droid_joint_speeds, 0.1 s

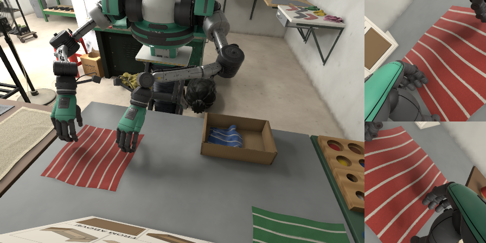R joints 55 44 -52 96 45 -67 28, 584 -183 833, -4 -2 -100, 97 25 -4, 60, tips 15 9 124, 21 84 126, 4 84 125, -12 85 122, -27 84 111. L joints 75 27 -79 88 43 -66 51, 587 23 833, -4 0 -100, -97 24 4, 60, tips 15 -9 124, 21 -84 125, 4 -85 125, -12 -85 121, -27 -87 109. Torso joints 229. Base. Camera 1057 269 1357, -76 -10 -65, -18 98 5

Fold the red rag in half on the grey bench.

[0.19, -0.26, 0.00, -0.51, 0.01, 0.16, -0.21, 0.38, 0.000, 0.000, 0.000, 0.000, 0.000, 0.000, 0.000, 0.000, 0.000, 0.000, 0.000, 0.000, 0.000, 0.000, 0.000, 0.23, -0.25, -0.14, -0.59, 0.20, 0.26, -0.17, 0.38, 0.000, 0.000, 0.000, 0.000, 0.000, 0.000, 0.000, 0.000, 0.000, 0.000, 0.000, 0.000, 0.000, 0.000, 0.000, -0.007, 0.000, 0.000, 0.00]
